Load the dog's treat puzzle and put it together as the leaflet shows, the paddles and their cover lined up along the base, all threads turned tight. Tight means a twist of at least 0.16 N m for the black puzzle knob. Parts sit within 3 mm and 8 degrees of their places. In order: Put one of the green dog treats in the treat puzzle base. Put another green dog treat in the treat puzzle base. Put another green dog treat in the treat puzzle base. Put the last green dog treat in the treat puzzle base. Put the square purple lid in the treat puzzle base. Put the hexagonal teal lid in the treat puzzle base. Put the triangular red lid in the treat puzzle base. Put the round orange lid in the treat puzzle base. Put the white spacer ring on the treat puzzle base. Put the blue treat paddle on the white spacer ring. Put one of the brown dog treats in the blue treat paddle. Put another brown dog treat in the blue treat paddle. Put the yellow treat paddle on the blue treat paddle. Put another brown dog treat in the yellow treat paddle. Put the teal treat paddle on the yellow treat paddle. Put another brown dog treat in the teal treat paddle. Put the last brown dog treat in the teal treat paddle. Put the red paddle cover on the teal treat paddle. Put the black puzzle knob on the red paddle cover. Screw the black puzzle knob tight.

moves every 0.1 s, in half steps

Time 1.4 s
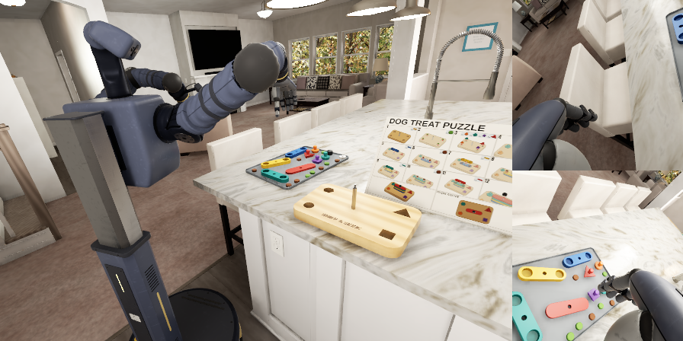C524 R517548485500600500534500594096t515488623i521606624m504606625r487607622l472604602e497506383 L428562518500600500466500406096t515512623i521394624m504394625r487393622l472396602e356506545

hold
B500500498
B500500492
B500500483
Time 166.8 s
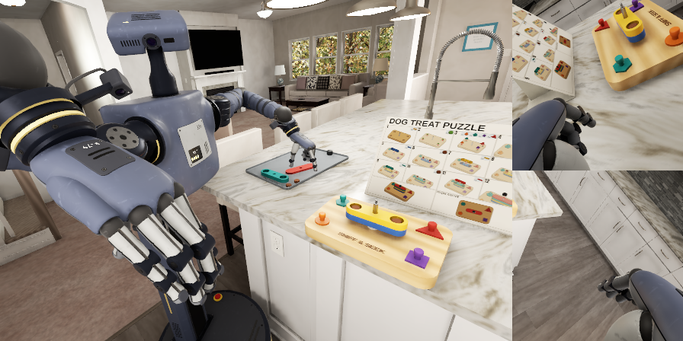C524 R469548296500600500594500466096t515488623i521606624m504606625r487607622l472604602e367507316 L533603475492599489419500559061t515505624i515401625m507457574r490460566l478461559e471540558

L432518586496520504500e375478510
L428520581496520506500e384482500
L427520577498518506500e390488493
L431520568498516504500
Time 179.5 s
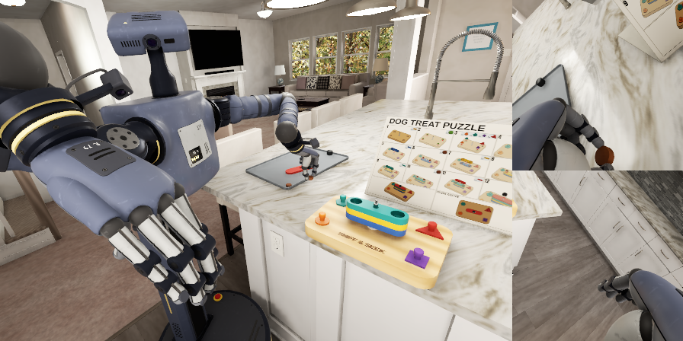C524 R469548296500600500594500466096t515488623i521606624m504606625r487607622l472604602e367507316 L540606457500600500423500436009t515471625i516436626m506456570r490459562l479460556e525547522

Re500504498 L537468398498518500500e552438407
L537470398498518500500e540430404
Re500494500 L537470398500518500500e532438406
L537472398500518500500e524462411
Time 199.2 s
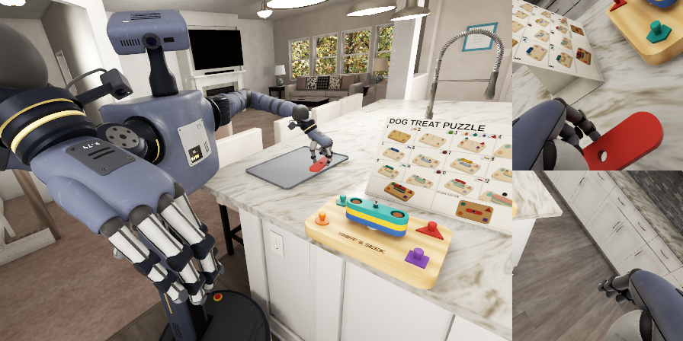C524 R469548296500600500594500466096t515488623i521606624m504606625r487607622l472604602e367507316 L558605485499600500420499560025t515481624i515425625m506456564r490459557l478459551e481542556

L534472418500460498500
L534472418498460498500
L530474418498462500500r499498499
L528474416500462500500
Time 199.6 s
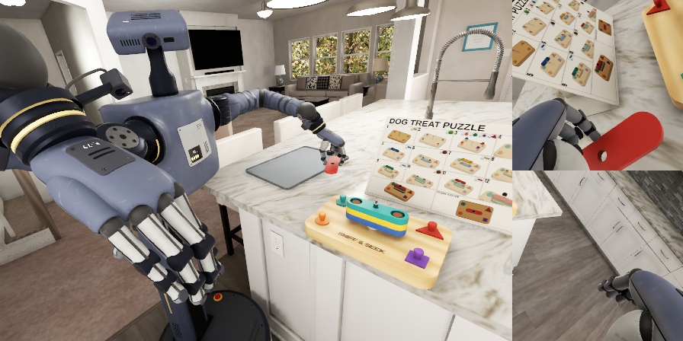C524 R469548296500600500594500466096t515488623i521606624m504606625r487607622l472604602e367507316 L564599467500600500406500535025t515481624i515425625m506455563r490457556l478458551e499542548

L526474414500462500500
Re502500500 L524476413500460500500e594486420
L520478415500460500500
L516478413500462500500
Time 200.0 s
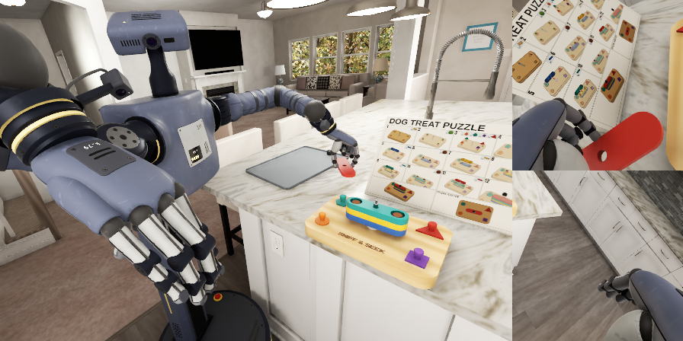C524 R469548296500600500594500466096t515488623i521606624m504606625r487607622l472604602e367507316 L569594448500600500400500506025t515481624i515425625m506455563r489457556l478458551e519540531

L514480413500462500500
L512480413500462500500
L510482412502464500500e556488383
L508482410502464500500e546486379
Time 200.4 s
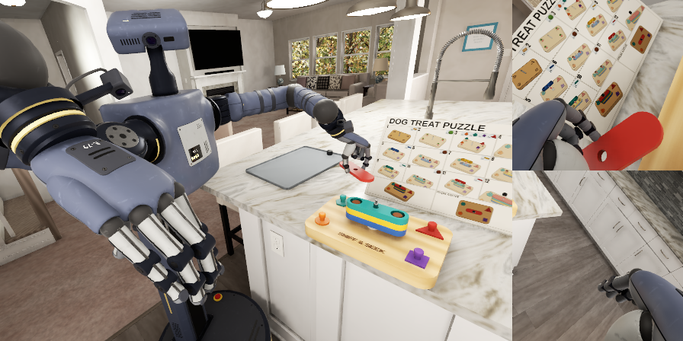C524 R469548296500600500594500466096t515488623i521606624m504606625r487607622l472604602e367506316 L571590429499600500402500478025t515481624i515425625m506455563r489457556l478458551e533538507

L506484410500462498500e534486382
L502486410500462498500
L500486410500462500500
L496492410500464500500e504490374
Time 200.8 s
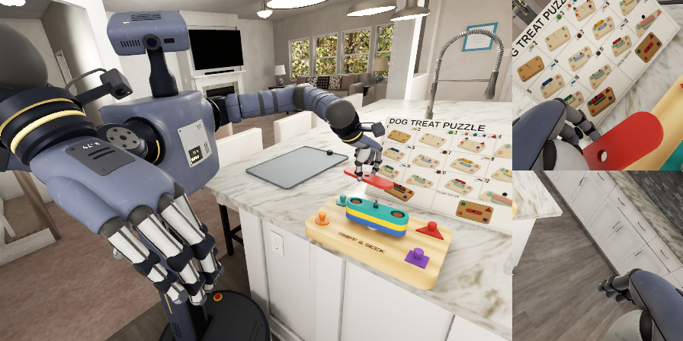C524 R469548296500600500594500466096t515488623i521606624m504606625r487607622l472604602e367507316 L572587409500600500413500451025t515481624i515425625m506455563r489457556l478458551e538536480

L494498411500464500500e492470375
L495500420500468498500e484468387
L495504431500472498500e480492404
L495514454498480500500e484508435
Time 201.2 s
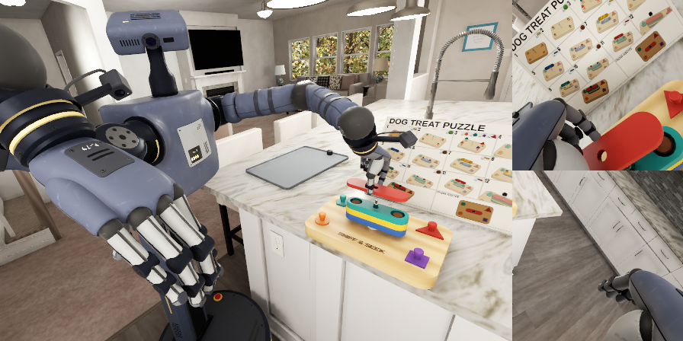C524 R468548295500600500594500466096t515488623i521606624m504606625r487607622l472604602e367507316 L570588393500600500427500432025t515481624i515425625m506455563r489457556l478458551e535532456

L498520474498488500500
L501512490
L500504498
hold
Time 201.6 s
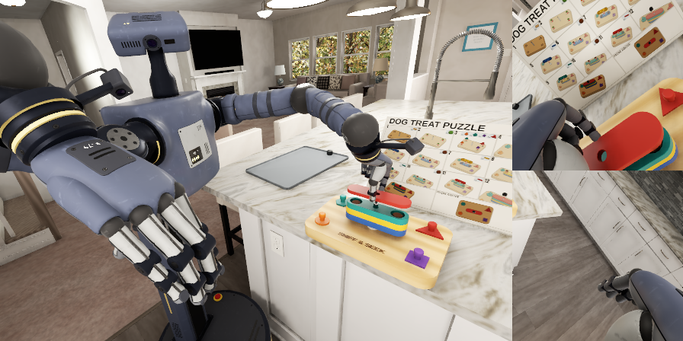C524 R469548296500600500594500466096t515488623i521606624m504606625r487607622l472604602e367507316 L570590390500600500429500430025t515481624i515425625m506455563r489457556l478458551e534534450

hold
L500510500
L500520502
L500524502
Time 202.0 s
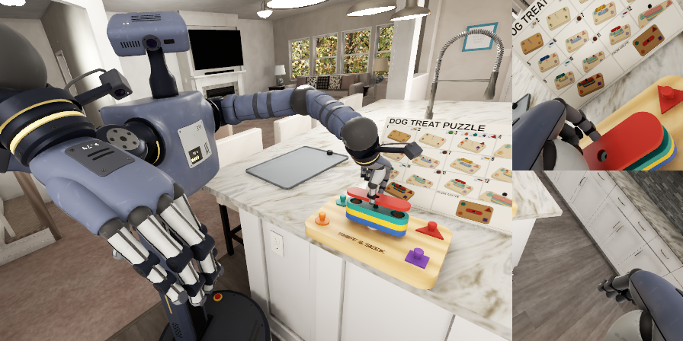C524 R469548295500600500594500466096t515488623i521606624m504606625r487607622l472604602e367507316 L570593390500600500429500430025t515481624i515425625m506455563r489457556l478458551e534535451

L500522502500498500500
L500522500
L500520500500500500500
L500512500
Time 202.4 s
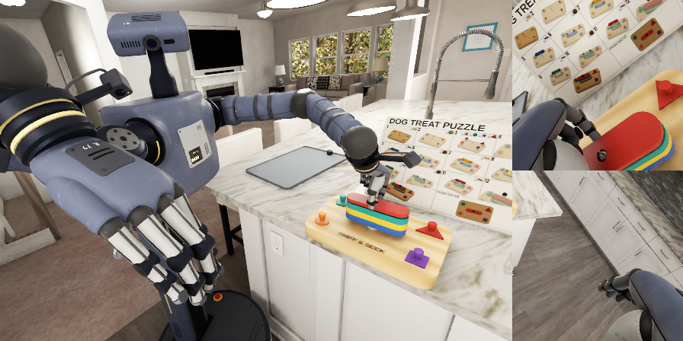C524 R469548296500600500594500466096t515488623i521606624m504606625r487607622l472604602e367507316 L570597391500600500429500429025t515481624i515425625m506455563r489457556l478458551e534538450

hold
hold
L500502500
Lt500489498i501511498
Lt500496500i500504500
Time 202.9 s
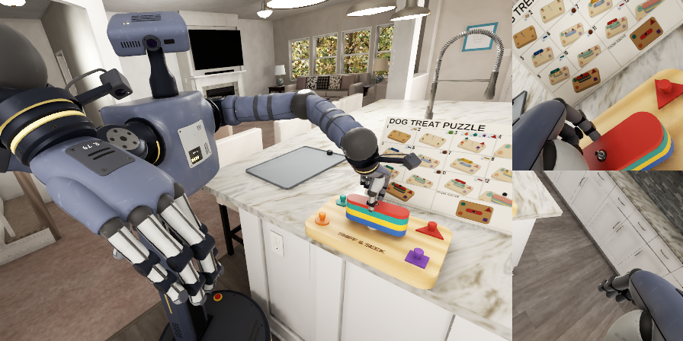C524 R469548296500600500594500466096t515488623i521606624m504606625r487607622l472604602e367507316 L570598390500600500429500429025t515481624i515425625m506455563r489457556l478458551e534538450

Lt500501500i500499500
L500496502t500502500i500498500
L500494502t500503500i500497500
L500482502t500504500i500496500
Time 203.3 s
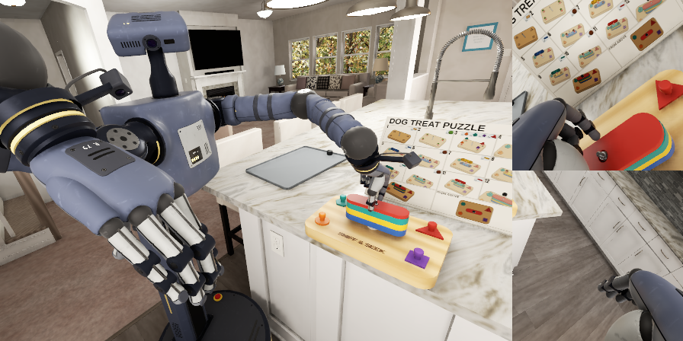C524 R469548296500600500594500466096t515488623i521606624m504606625r487607622l472604602e367507316 L570597391500600500429500429029t514484624i515422625m506455563r489457556l478458551e534538450

L500470506500498500500t500504500m500500501
L503460522500494500500t500505500i500496500m500501505r500501502l500501501
L503460544500488500500m500501506r500502506l501502505e508468535
L505464571500482500500m500500506r500502504l500502504e508452557
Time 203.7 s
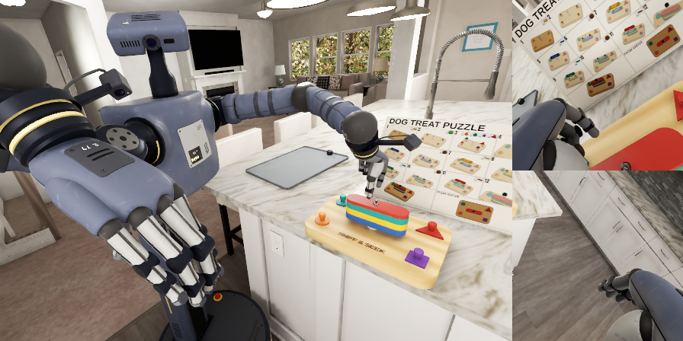C524 R469548295500600500594500466096t515488623i521606624m504606625r487607622l472604602e367507316 L571589397501600500434500425036t514489624i514418625m506456568r490458559l478460554e535533455

L508472593500478500500m500500506r500502507l501502506e508444567
L509480605500474502500m500500505e501436572
L509486609500472502500m500500504r500501505l501500504e495438572
L509492611502472502500m500500502l501500502e495462576
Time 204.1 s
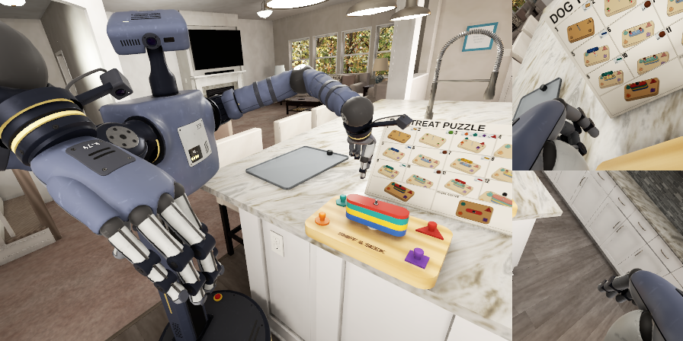C524 R469548296500600500594500466096t515488623i521606624m504606625r487607622l472604602e367507316 L573585420501600499450500413037t515489624i514418625m506456573r490460565l479461559e536520470

L509496609502472502500l500500501e497486578
L511498609500472500500e495494582
L511500609500472500500
L511502609502472500500
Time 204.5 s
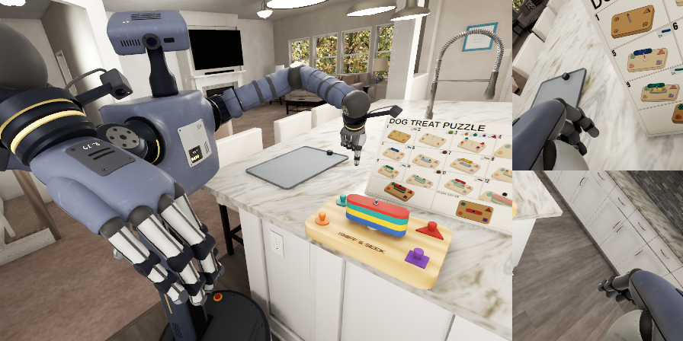C524 R469548296500600500594500466096t515488623i521606624m504606625r487607622l472604602e367507316 L575585444500600499469499405037t515489624i514418625m506456574r490460566l478461559e535518488

L509504609502472500500
L509504609500474502500e481504575
L509506609500474502500
L509508609502472500500
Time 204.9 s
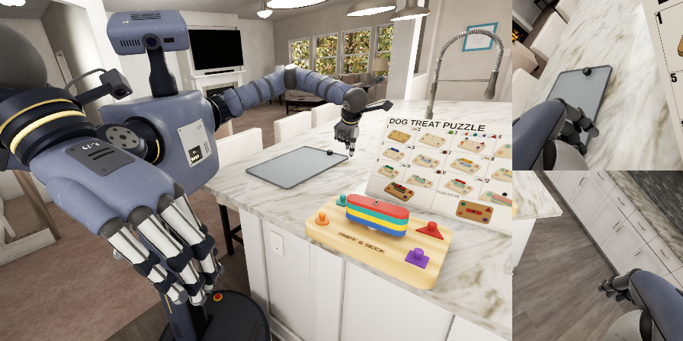C524 R469548296500600500594500466096t515488623i521606624m504606625r487607622l472604602e367507316 L577586467500600499489499401037t515489624i514418625m506456574r490460566l478461559e531520504

L509508609502472500500
L509510609500472500500e474510558
L511512609500472500500e474510552
L509512607502472500500e475512546
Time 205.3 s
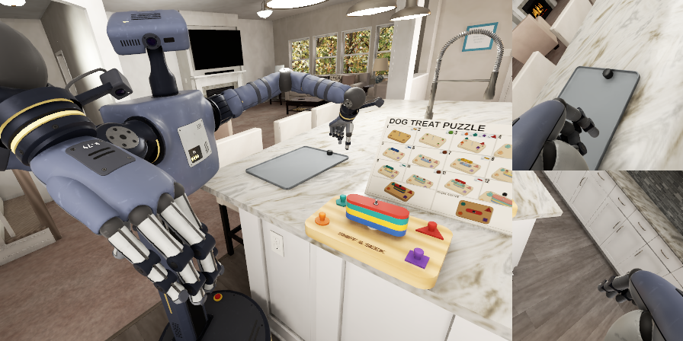C524 R469548296500600500594500466096t515488623i521606624m504606625r487607622l472604602e367507316 L580588491500600499510499401037t515489624i514418625m506456574r490460566l478461559e526523517

L509512607502474500500
L509514607500474500500
L509516609500472500500
L509518609502472498500
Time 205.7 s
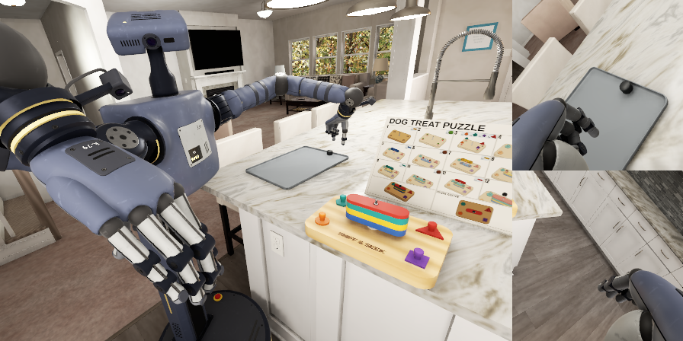C524 R469548296500600500594500466096t515488623i521606624m504606625r487607622l472604602e367507316 L582591515500600499531499405037t515489624i514418625m506456574r490460566l478461559e521527526

L509520607502474498500
L509520605502474500500
L509522605500472500500
L509526603500474500500
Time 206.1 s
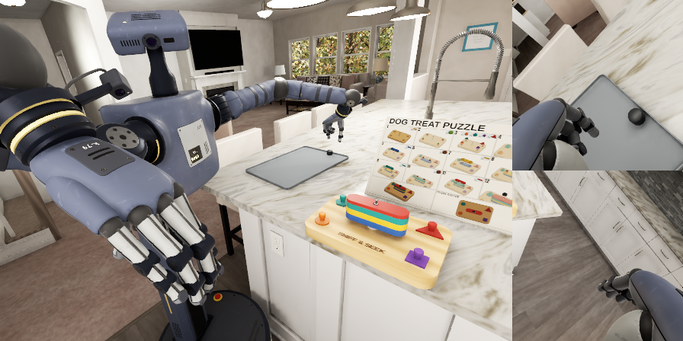C524 R469548296500600500594500466096t515488623i521606624m504606625r487607622l472604602e367507316 L584596538500600499550499413037t515489624i514418625m506456574r490460566l478461559e519532529

L509530601502474500500
L508532589502478498500
L507532571502482498500
L505530546500488498500
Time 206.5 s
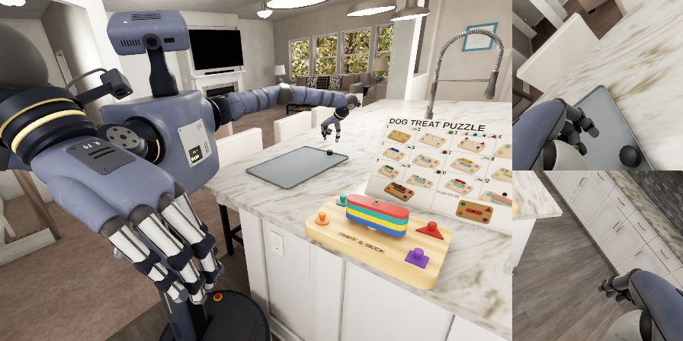C524 R469548296500600500594500466096t515488623i521606624m504606625r487607622l472604602e367507316 L586603556500600500563500422037t515489624i514418625m506456574r490460566l478461559e523538525

L504526526500494500500
L501516512502498500500
hold
hold
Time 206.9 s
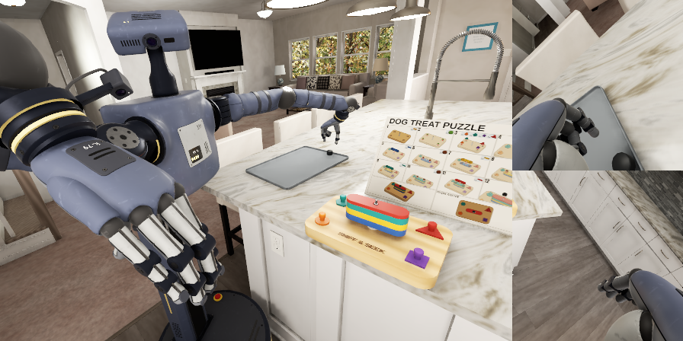C524 R469548296500600500594500466096t515488623i521606624m504606625r487607622l472604602e367507316 L586606558500600500564500423037t515489624i514418625m506456574r490460566l478461559e525541523

hold
Lt500501500i501498500m500500501
Lt500506501i502492501m499499512
Lt500514501i505484501m498487534
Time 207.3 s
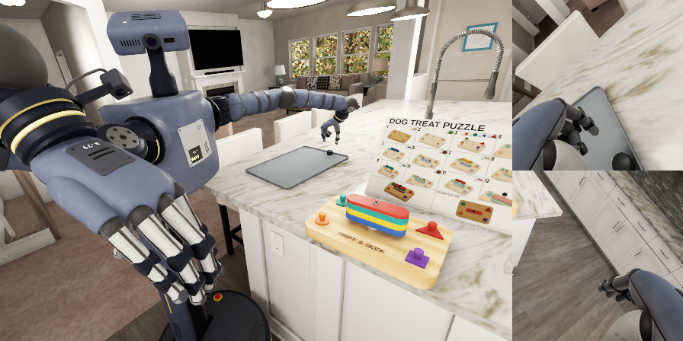C524 R469548296500600500594500466096t515488623i521606624m504606625r487607622l472604602e367507316 L586606558500600500564500423043t514493625i516413626m506457581r490460566l478461559e525541523

Lt501519499i506483500m499456548
Lt501517497i506485498m501442538
Li505492498m502451518
Lt500505499m502475502
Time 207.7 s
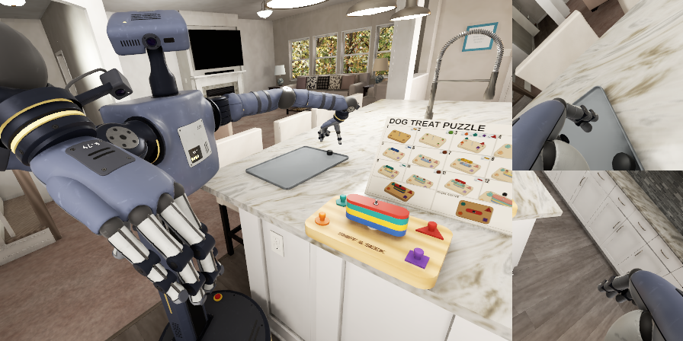C524 R469548296500600500594500466096t515488623i521606624m504606625r487607622l472604602e367507316 L586606558500600500564500423096t515511623i523395625m506400626r490460566l478461559e525541523

Lm500490499
Lm500496499
Lt500499500i500501500m500500499
L500506500t500491501i500509501m500510500
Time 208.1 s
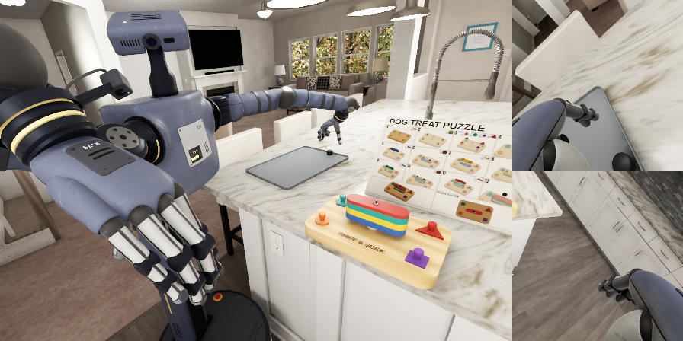C524 R469548296500600500594500466096t515488623i521606624m504606625r487607622l472604602e367507316 L586606558500600500564500423096t515512623i524396625m506395625r490460566l478461559e525541523

L502514500t500484501i500513501m500513500
L502520498t500484501i500513500m500513500
L500522498t500487500i500511500m500512500
L500518500t500487500i500511500m500512500
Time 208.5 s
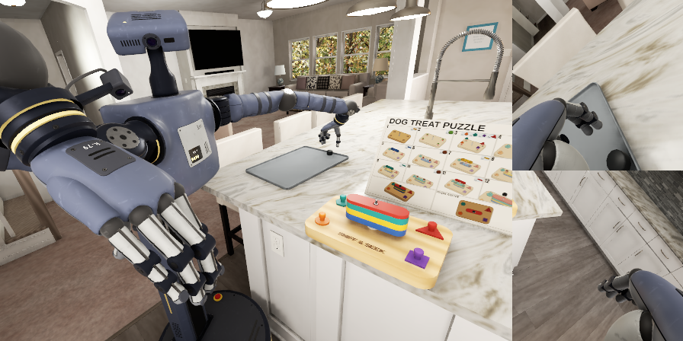C524 R469548296500600500594500466096t515488623i521606624m504606625r487607622l472604602e367507316 L586610558500600500564500423067t515494624i524412625m506411625r490460566l478461559e525544521

Lt500486500i500512500m500512500
Lt500488500i500512500m500512500
Lt500498500i500501500m500501500
Lt500494500i500502500m500503500r500499499l501499499
